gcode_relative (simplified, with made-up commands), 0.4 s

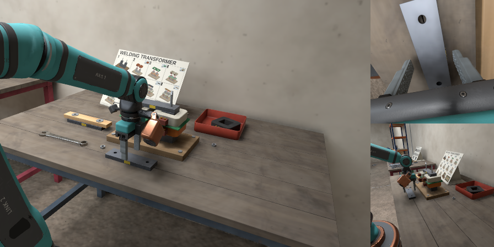R 438 42 37, 0 0 -100, 99 15 0, 68. Camera -224 -523 520, 81 44 -39, 51 -86 8

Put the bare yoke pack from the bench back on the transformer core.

G91 G1 X0.0 Y-0.9 Z-12.0
